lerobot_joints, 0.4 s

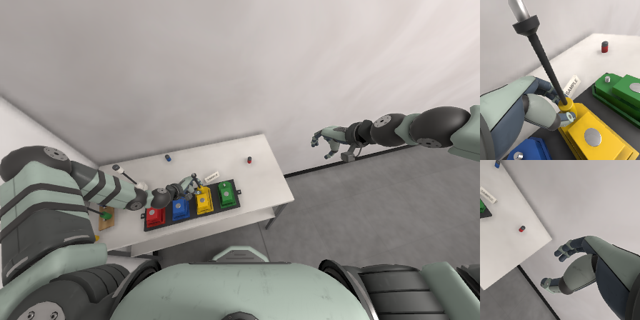R joints 169 48 6 126 24 -7 -53, 450 -271 1131, 0 0 -100, 91 42 0, 43, tips 13 11 104, 20 67 106, 6 67 105, -8 34 55. L joints 100 43 11 116 -31 30 -44, 426 185 874, 3 -49 -87, -100 -5 0, 19, tips 13 -22 104, 20 -54 105, 5 -53 105, -9 -34 55. Torso joints 834. Base. Head 0 56. Camera 125 0 1555, 56 0 -83, 0 -100 0
{"right_j1.pos": 168.7, "right_j2.pos": 47.9, "right_j3.pos": 5.7, "right_j4.pos": 126.3, "right_j5.pos": 23.5, "right_j6.pos": -7.3, "right_j7.pos": -53.3, "right_grip.pos": 54, "right_thumb_x.pos": 12.9, "right_thumb_y.pos": 11.0, "right_thumb_z.pos": 104.3, "right_index_x.pos": 20.0, "right_index_y.pos": 67.2, "right_index_z.pos": 105.6, "right_middle_x.pos": 5.6, "right_middle_y.pos": 66.9, "right_middle_z.pos": 105.1, "right_ring_x.pos": -8.1, "right_ring_y.pos": 33.5, "right_ring_z.pos": 55.5, "left_j1.pos": 99.7, "left_j2.pos": 43.1, "left_j3.pos": 11.2, "left_j4.pos": 116.3, "left_j5.pos": -30.8, "left_j6.pos": 29.8, "left_j7.pos": -43.7, "left_grip.pos": 24, "left_thumb_x.pos": 13.3, "left_thumb_y.pos": -21.8, "left_thumb_z.pos": 104.4, "left_index_x.pos": 19.9, "left_index_y.pos": -54.3, "left_index_z.pos": 105.5, "left_middle_x.pos": 5.0, "left_middle_y.pos": -53.1, "left_middle_z.pos": 104.9, "left_ring_x.pos": -8.6, "left_ring_y.pos": -33.5, "left_ring_z.pos": 54.7, "t1.pos": 833.5, "forward.pos": 0.0, "left.pos": 0.0, "turn_left.pos": 0.0, "pan.pos": -0.1, "tilt.pos": 56.0}

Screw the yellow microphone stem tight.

{"right_j1.pos": 168.9, "right_j2.pos": 48.0, "right_j3.pos": 5.7, "right_j4.pos": 126.3, "right_j5.pos": 23.6, "right_j6.pos": -7.3, "right_j7.pos": -53.3, "right_grip.pos": 54, "right_thumb_x.pos": 13.1, "right_thumb_y.pos": 10.9, "right_thumb_z.pos": 104.2, "right_index_x.pos": 20.1, "right_index_y.pos": 67.4, "right_index_z.pos": 105.6, "right_middle_x.pos": 5.5, "right_middle_y.pos": 66.9, "right_middle_z.pos": 105.1, "right_ring_x.pos": -8.1, "right_ring_y.pos": 33.5, "right_ring_z.pos": 55.6, "left_j1.pos": 102.2, "left_j2.pos": 38.7, "left_j3.pos": 6.7, "left_j4.pos": 104.3, "left_j5.pos": -32.1, "left_j6.pos": 1.4, "left_j7.pos": -51.8, "left_grip.pos": 3, "left_thumb_x.pos": 15.4, "left_thumb_y.pos": -51.6, "left_thumb_z.pos": 92.3, "left_index_x.pos": 17.8, "left_index_y.pos": -36.7, "left_index_z.pos": 99.3, "left_middle_x.pos": 4.5, "left_middle_y.pos": -39.4, "left_middle_z.pos": 98.6, "left_ring_x.pos": -8.6, "left_ring_y.pos": -33.6, "left_ring_z.pos": 51.9, "t1.pos": 833.4, "forward.pos": 0.0, "left.pos": 0.1, "turn_left.pos": 0.0, "pan.pos": -0.1, "tilt.pos": 56.0}
